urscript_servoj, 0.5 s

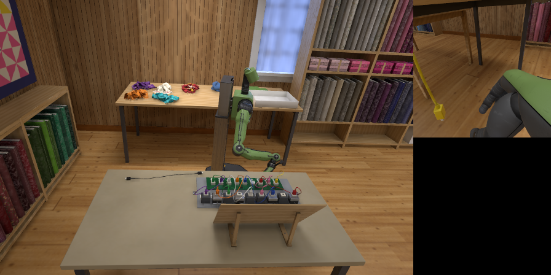R joints -9 46 99 -110 164, 320 -563 646, 30 -52 -80, -88 -48 -2, 15, tips 15 26 124, 15 68 126, 6 43 74, -10 40 66. Torso joints 523. Base. Camera 68 -2080 1801, -13 87 -47, 98 18 6
servoj([-0.1491, 0.7955, 1.7272, -1.9176, 2.8562])
rq_move(215)
set_thumb([0.015, 0.026, 0.124])
set_index([0.015, 0.068, 0.126])
set_middle([0.006, 0.043, 0.074])
set_ring([-0.010, 0.040, 0.066])
set_torso([0.523])
set_base([0.000, 0.000, 0.0000])

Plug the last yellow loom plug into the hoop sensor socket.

servoj([-0.3410, 0.9609, 1.7659, -1.6073, 2.7505])
set_thumb([0.015, 0.026, 0.125])
set_base([0.000, 0.000, 0.0001])
